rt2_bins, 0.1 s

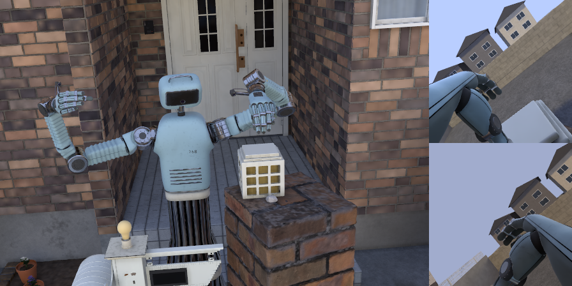R 368 -341 1737, -2 100 -3, 95 3 32, 108, tips 16 23 126, 25 155 127, 7 155 127, -11 156 122, -28 156 103. L 494 296 1605, 24 0 -97, -97 0 -24, 108, tips 16 -15 122, 25 -163 123, 7 -163 123, -11 -164 118, -28 -162 96. Camera 2030 88 2122, -94 3 -34, 5 100 -6

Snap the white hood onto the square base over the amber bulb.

0 128 128 128 128 128 128 0 128 128 128 128 128 128 128 128 128 128 128 128 128 128 128 131 128 125 128 135 128 0 128 127 129 128 129 129 128 129 129 128 129 129 128 129 129
